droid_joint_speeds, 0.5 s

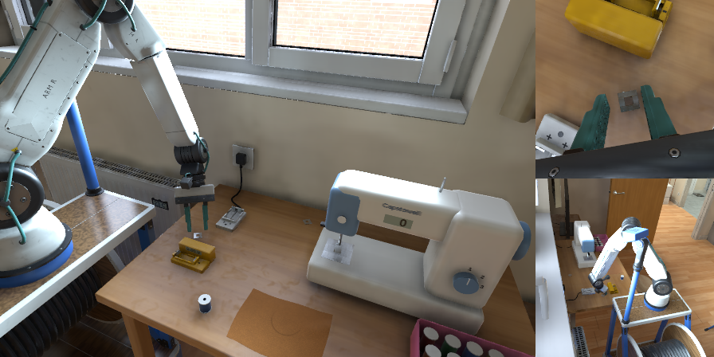R joints -68 32 130 -38 41 156, 464 287 34, 28 -39 -88, -81 -58 0, 36. Camera 916 -306 611, -32 81 -49, 92 39 4

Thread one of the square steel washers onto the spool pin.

[0.00, 0.05, -0.01, -0.03, -0.03, 0.04, 0.67]
